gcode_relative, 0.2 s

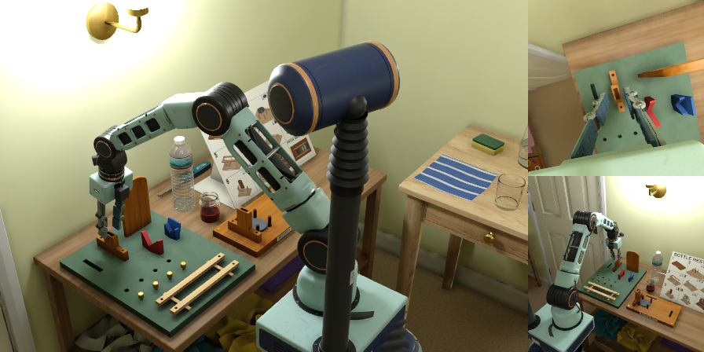R 654 95 893, 21 0 -98, 0 -100 0, 36. Base. Camera -569 975 1964, 53 -66 -53, -78 -62 0

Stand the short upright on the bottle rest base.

G91 G1 X0.7 Y-0.7 Z-21.1
